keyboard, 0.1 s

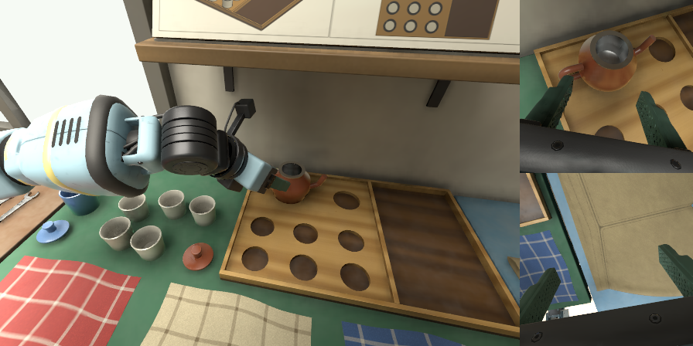R 522 179 49, 0 100 0, 98 0 -20, 110. L 18 311 362, 51 70 50, 69 0 -72, 71. Base. Head 12 40. Camera 1205, 0 64 76, 100 0 0

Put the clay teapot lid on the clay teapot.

L> a15 f2 s13 e3 x3
